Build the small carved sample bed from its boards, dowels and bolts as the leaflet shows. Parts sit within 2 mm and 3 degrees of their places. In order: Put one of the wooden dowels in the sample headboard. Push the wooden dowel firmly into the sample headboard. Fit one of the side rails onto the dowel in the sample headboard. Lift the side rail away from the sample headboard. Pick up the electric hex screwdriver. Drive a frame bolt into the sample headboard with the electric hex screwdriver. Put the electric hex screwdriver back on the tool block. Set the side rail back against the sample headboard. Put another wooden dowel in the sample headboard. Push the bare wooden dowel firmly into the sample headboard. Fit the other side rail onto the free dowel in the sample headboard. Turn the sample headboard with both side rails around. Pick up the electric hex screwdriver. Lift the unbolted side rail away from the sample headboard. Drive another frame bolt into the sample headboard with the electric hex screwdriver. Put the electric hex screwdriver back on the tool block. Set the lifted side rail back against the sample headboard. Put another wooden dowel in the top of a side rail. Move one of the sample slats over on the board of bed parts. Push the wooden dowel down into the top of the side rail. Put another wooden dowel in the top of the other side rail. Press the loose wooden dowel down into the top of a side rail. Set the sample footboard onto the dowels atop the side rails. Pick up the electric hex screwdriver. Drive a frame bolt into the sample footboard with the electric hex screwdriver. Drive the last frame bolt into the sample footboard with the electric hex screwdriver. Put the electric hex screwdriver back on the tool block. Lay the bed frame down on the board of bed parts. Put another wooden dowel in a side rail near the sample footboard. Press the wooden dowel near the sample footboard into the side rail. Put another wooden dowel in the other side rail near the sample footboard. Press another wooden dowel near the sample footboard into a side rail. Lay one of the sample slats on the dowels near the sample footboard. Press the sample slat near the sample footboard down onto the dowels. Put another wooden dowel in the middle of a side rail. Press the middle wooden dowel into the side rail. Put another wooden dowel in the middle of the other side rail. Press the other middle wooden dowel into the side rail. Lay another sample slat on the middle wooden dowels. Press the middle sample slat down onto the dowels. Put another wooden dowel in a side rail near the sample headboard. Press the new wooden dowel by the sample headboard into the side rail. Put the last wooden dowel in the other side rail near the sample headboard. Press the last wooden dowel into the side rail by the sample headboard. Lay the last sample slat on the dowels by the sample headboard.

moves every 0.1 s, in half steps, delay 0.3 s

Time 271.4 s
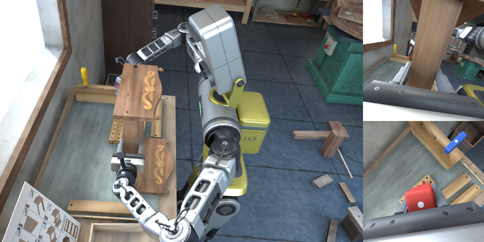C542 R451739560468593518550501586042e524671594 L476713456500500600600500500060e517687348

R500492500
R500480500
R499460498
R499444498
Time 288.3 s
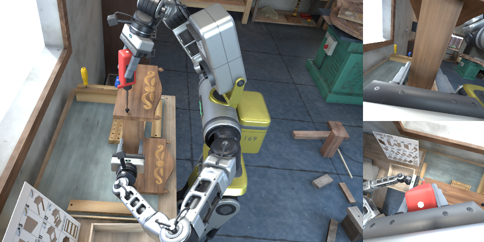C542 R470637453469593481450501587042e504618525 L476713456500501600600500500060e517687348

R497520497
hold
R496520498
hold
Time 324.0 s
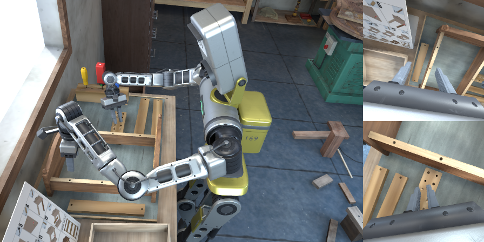C542 R453765535521590463414499449017e512721570 L432715427493600497494502600062e485691386

L538598500502504506500e537516450
L532608508501504504500e530534471
L527610512501504504500
L526612513502504506500
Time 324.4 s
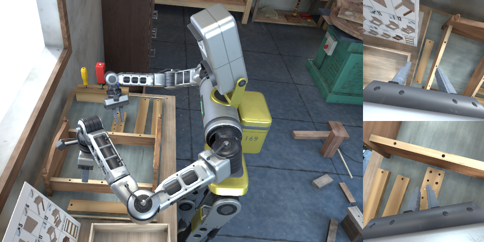C542 R454766535522590462413500451017e512721570 L443729424486599498496502600062e494692370

L526610513502504506500
L524602511501504504500
L522590508501504504500
L516568507
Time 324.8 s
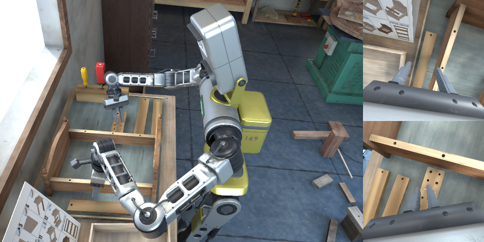C542 R454766535522590462413500450017e512721570 L449754426482598499499501600062e500703368

L509544505
L504520502501500502500
hold
L500500500
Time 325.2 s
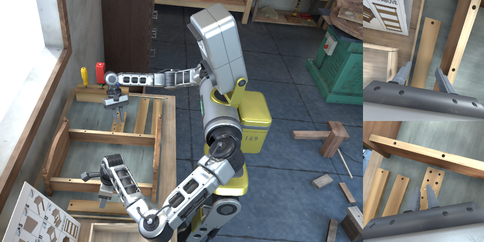C542 R454766535522590462413500450017e512721570 L452770428480598500500500600062e503710368

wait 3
R502500499
R503500500
hold
hold
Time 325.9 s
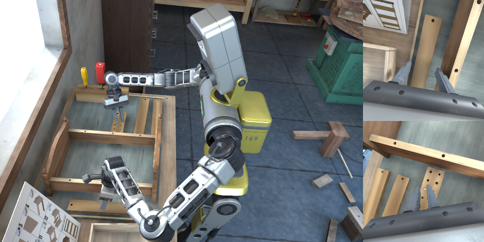C542 R454766535522590462413500450017e512722570 L452770428479598500500500600062e504710368

hold
R498514501 L503508500499500493500
R497530503 L506518501499500483500
R497540503 L507530499500500477500
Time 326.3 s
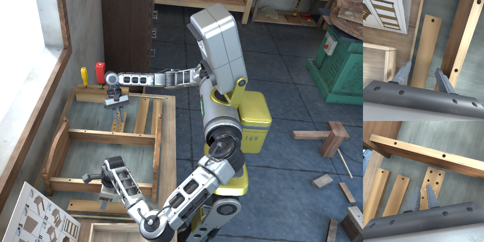C542 R454766535522590462413500450017e512722570 L452770428479598500500500600062e504710368

R498542501 L509538498500500477500
R498532501 L507540499499502483500
R498520501 L504536499498500488500
R500510500 L503526500
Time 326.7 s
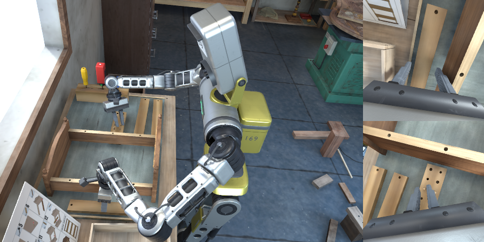C542 R453774536522590462413500450017e512723568 L454776428494600500500500600062e502712372

L500516500
L500508500
hold
hold
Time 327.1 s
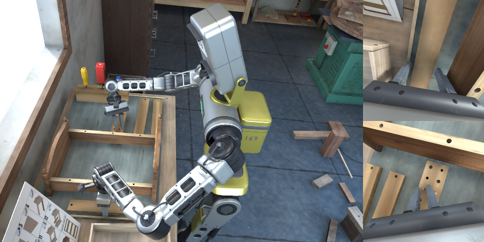C542 R453776536522590462413500450017e512724568 L455782428500600499500501600062e501714375

hold
R500500500500500500483 L500500500500500500460
L500500500500500500460
L500500500500500500460
L500500500500500500490
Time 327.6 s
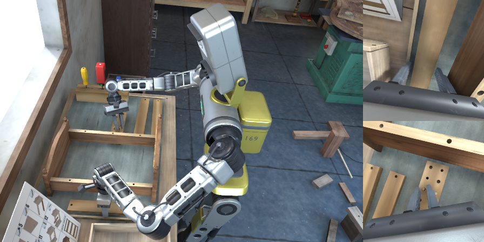C542 R453776536522590462413500450007e513724568 L455783428500600499500501600049e501714375

L500500500500500500490
L500500500500500500490
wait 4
R500486500
R500470500498502501500
R497450493498504501500
R491436479500506500500
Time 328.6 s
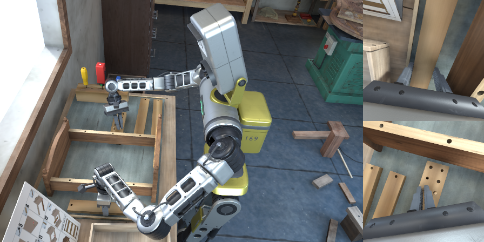C542 R453775536522590462413500450006e513724568 L455783428500600499500501600049e501714375

R482426455500512500500
R473424432499518498500e466480489
R467424414499522498500e455478479
R464424404499524498500e452476469
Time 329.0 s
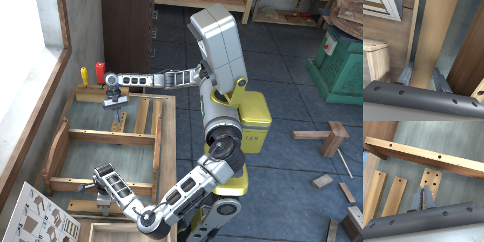C542 R451762531519590460410499456006e511722569 L455783428500600499500501600049e501714375

R461428398499526498500e449474462
R459432397499528498500
R453442397498528501500
R447452396501528504500
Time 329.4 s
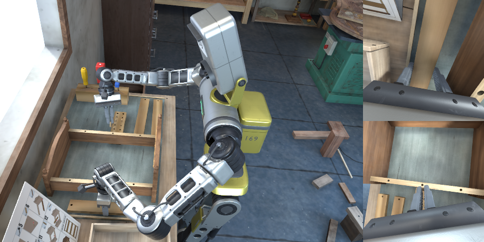C542 R442743507511590457403500475006e500716562 L455783428500600499500501600049e501714375

R442462393503530507500
R439472392505532509500
R443490394505534506500
R449510395503536503500
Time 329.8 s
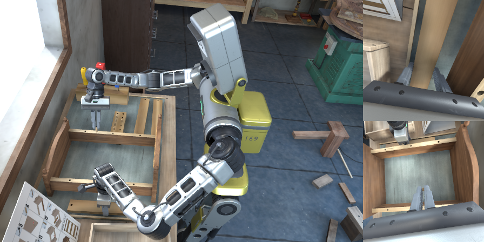C542 R432734486501590457400498494006e488711546 L455783428500600499500501600049e501714374

R459534397498540501500
R468556400497542500500
R476570409496542498500
R481574423495538497500
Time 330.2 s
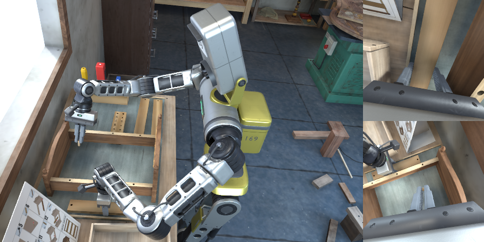C542 R420737460486591461403496526006e483707526 L455783428500600499500501600049e501714375

R488568443495528497500
R492558465496518498500
R496542485
R499524498
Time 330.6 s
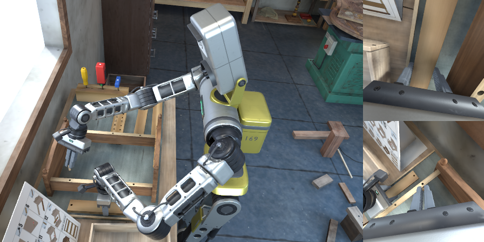C542 R416751444478590462413500549006e485708510 L455783428500600499500501600049e501714375

R501512502
hold
R500500500500502500500
hold
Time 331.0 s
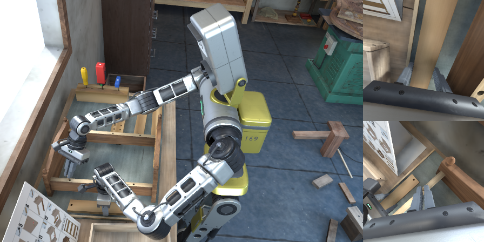C542 R416756443478590462414500550006e486709508 L455783428500600499500501600049e501714375

R500500500500500500500
hold
R501504502
R501506502
R500508500
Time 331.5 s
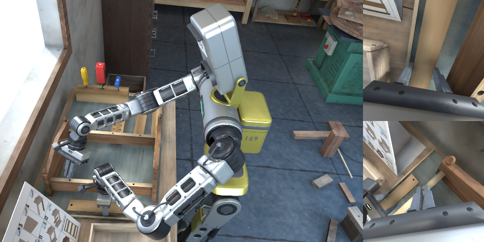C542 R416756443477590462414500551006e486709508 L455783428500600499500501600049e501714375

R500508500
R502510499
R502512499
hold
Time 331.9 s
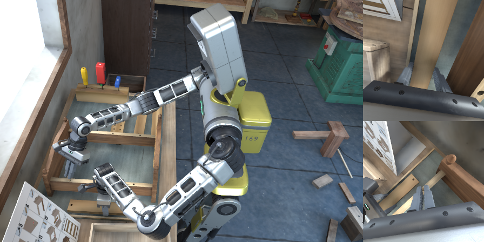C542 R416757443477590462414499551006e486710508 L455783428500600499500501600049e501714375

hold
R501506502
R501500502500498500500
R503496503
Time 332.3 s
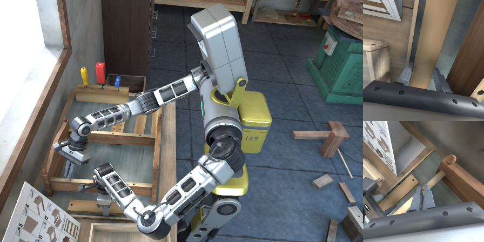C542 R416757443476589462414499551006e486710508 L455783428500600499500501600049e501714375

R503496503
R503498500
R503500500
R501504502
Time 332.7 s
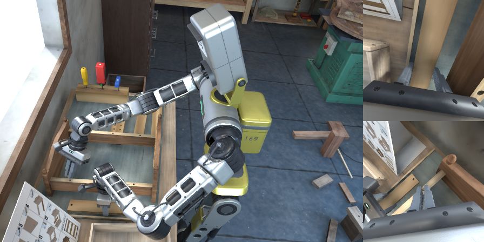C542 R417756444477589462413499550006e486711509 L455783428500600499500501600049e501715374

R500508503
R500510500
R500510500
hold
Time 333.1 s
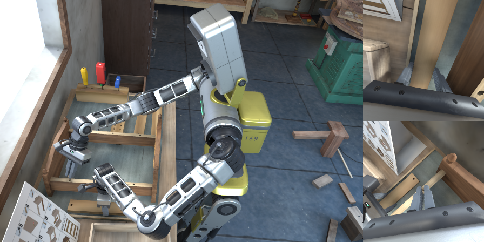C542 R417757444477589462413499550006e486711509 L455783428500600499500501600049e501714374

hold
hold
R503504503502500499514
hold
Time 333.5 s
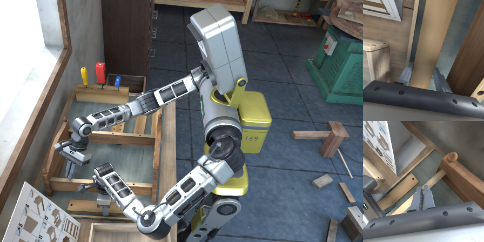C542 R417758444476589461414499550006e487712509 L455783428500600499500501600049e501714375

hold
R500498500
R499496498
R500492497
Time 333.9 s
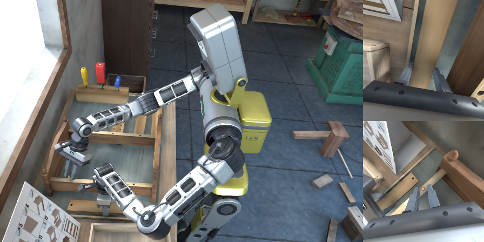C542 R417759444477589462414499550020e487712509 L455783428500600499500501600049e501714375

R502488499
R498484501
R498484501
R500488500
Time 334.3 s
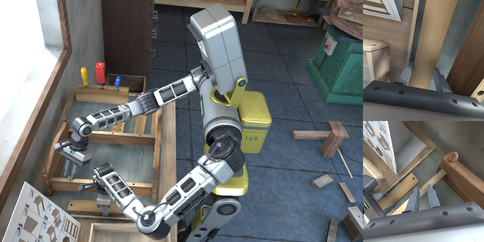C542 R417757444477589462414499550020e486711509 L455783428500600499500501600049e501714375

R503492497
R509498495
R512506496
R513514494502502499500
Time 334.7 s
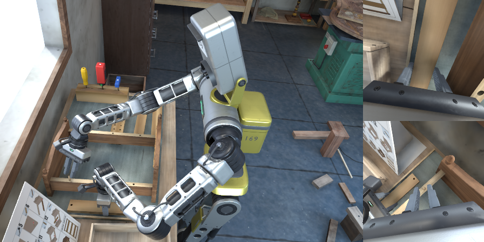C542 R417754443477589462414499550020e486711510 L455783428500600499500501600049e501714374

R512522493
R506530495
R505542496
R505552496
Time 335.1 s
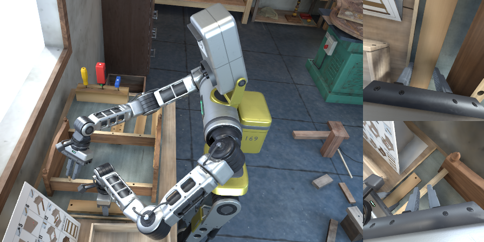C542 R420757443476590463414498551021e487713510 L455783428500600499500501600049e501714375

R505556496 L497500500
R505556496
R505556496
R505554496501498492500
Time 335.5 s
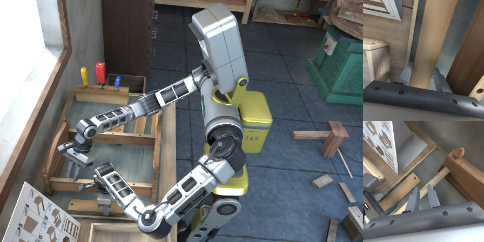C542 R420759443474589462414497551021e488714510 L455783428499600499500501600049e501714375

R505542496
R505526496
R503508495
R503492495
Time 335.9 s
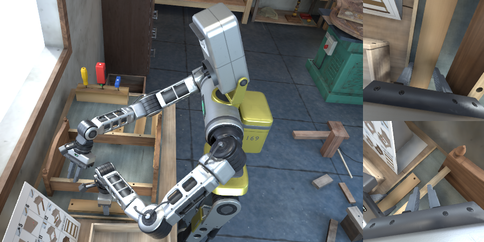C542 R420760443474589462414497551021e488715510 L455783428499600499500501600049e501715375

R501484494
R500486497
hold
hold
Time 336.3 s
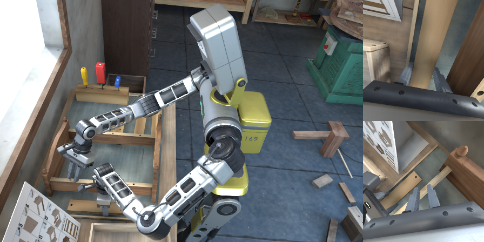C542 R420758442477590462414499551020e488714510 L455783428500600499500501600049e501715374

hold
R501490504500498500497
R500480513502494499500e493490513
R502472534504484499500e488488530
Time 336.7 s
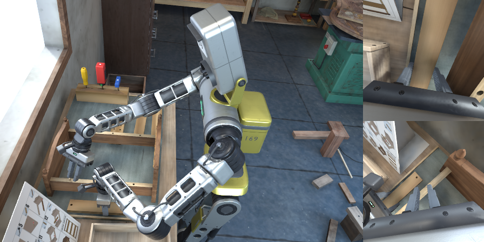C542 R420758442477590462414500551020e488714510 L455783428500600499500501600049e501714375

R506470559508470501500e488492546
R508476586513456500500e488488558
R508482609514444499500
R505486621514438499500
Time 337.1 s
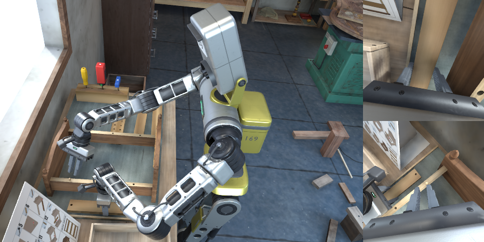C542 R421751452484592463406497535017e486712516 L455783428500600499500501600049e501714375

R501486622513436500500
R495486622511434504500
R494488620507432505500
R504498617505436503500
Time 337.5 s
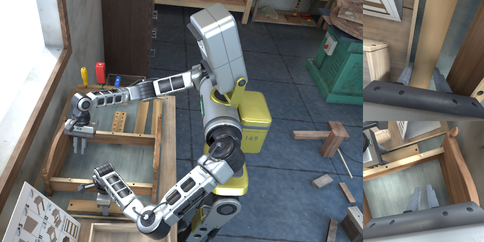C542 R422748479500595469401496488017e483708531 L455783428500600499500501600049e501714375

R519512610507442502500
R537528604506450501500
R552542597504456499500
R562550594504460499500
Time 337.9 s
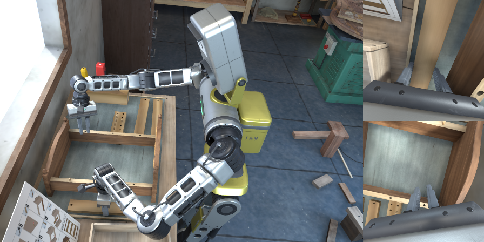C542 R423748502509596475415495448017e484704543 L455783428500600499500501600049e501714375

R564550592504464499500
R562548586505466496500
R556544576505470496500
R539532556503478497500
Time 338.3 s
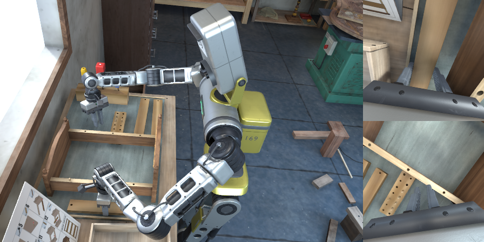C542 R438759526517597483437498422017e494710559 L455783428500600499500501600049e501714375

R526520536502486499500
R514510517
R504504505500498500500
hold
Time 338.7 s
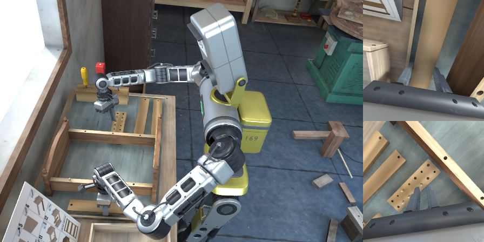C542 R445765536521597488449500414017e501712568 L455783428500600499500501600049e501714375

hold
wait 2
R500514500
R499528498
R500538497
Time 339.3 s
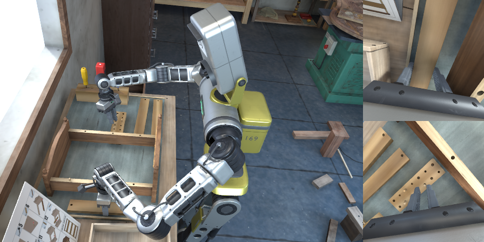C542 R446766537521597488450500413017e502712568 L455783428500600499500501600049e501714375

R502542499
R502534499501502502500
R500520500
R500508500500500500500
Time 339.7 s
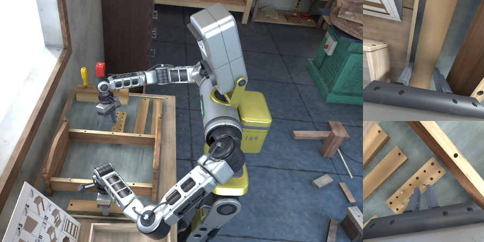C542 R446772536521597488450500413017e502714566 L455783428500600499500501600049e501714375

hold
hold
R500500500500500500483
hold
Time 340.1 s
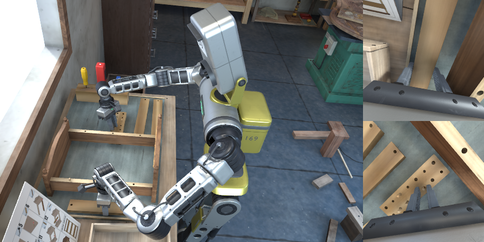C542 R446776536521597488449500414017e502715566 L455783428500600499500501600049e501714375

hold
hold
hold
hold
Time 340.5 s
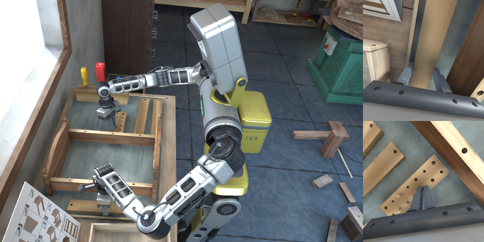C542 R446776536521597488449500414006e502715566 L455783428500600499500501600049e501714375

R502488499
R502474499
R493454495500506500500
R484440487500516500500e485476504
R467434472500536500500
R449436459499556498500
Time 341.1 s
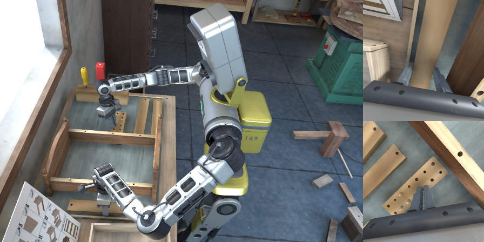C542 R445771536520597488448500415006e502714567 L455783428500600499500501600049e501714375

R431444443499574498500
R419456434500584500500
R417472435501584502500
R427486444501576502500
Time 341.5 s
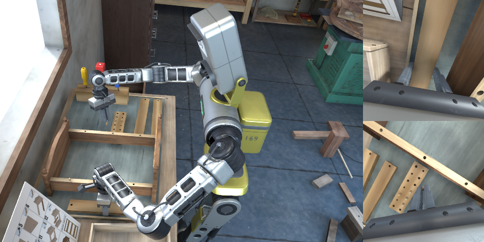C542 R434757527515597480418500442006e495709561 L455783428500600499500501600049e501714375

R449502462501556502500
R470514478498534501500
R485516491498516501500
R496516498
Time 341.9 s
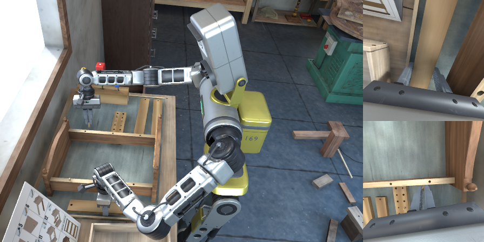C542 R419753515502597476400500494006e487706548 L455783428500600499500501600049e501714375

hold
hold
hold
R501502502
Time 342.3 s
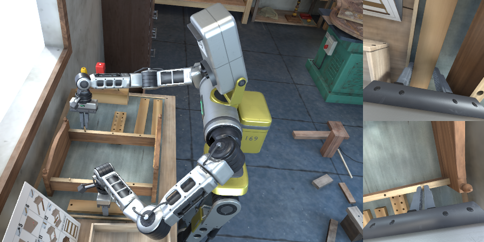C542 R417756513500597476400500501006e487707547 L455783428500600499500501600049e501714375

R501504502
R500506500
R500508500
R500508500
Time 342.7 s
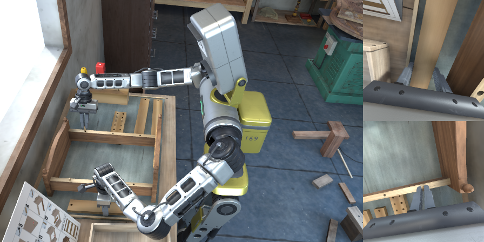C542 R417757514500597476400500501006e487707547 L455783428500600499500501600049e501714375

R500506500
R502506499
hold
hold
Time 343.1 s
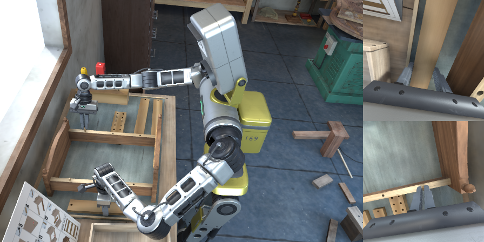C542 R417758514500597476400500501006e487708546 L455783428500600499500501600049e501714375

hold
hold
R503504500502500499514
hold
R500500500
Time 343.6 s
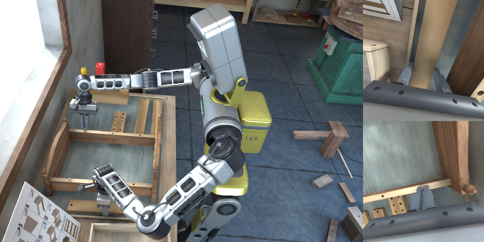C542 R417758513499597475400500501006e487708546 L455783428500600499500501600049e501714375

hold
hold
R500496500501500502500
R500490500506500501500
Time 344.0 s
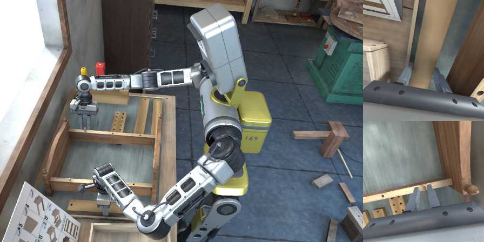C542 R417758514500597476400500501020e487708546 L455783428500600499500501600049e501714375

R500486503507500499500
R500484503510500500500
R500486503510500500500
R501488502507500499500
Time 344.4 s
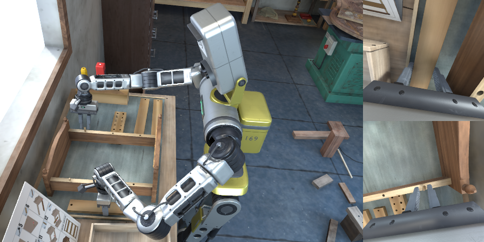C542 R417757514500598479400500501020e486707546 L455783428500600499500501600049e501714375

R506494501510500500500
R512500498514500502500
R516508497517500499500
R516516500519500498500
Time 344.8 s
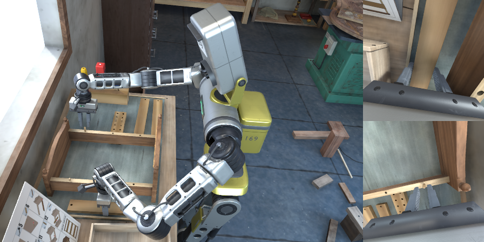C542 R418754514500599487400500501020e486706546 L455783428500600499500501600049e501714375

R510524500513500500500
R507532499507500499500
R506544501
R506550501
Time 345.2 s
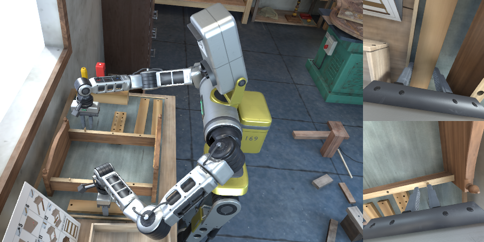C542 R420756514499600499400499501020e486707545 L455783428500600499500501600049e501714375

R504552502
R504552502
R506548501501500494500
R506546501
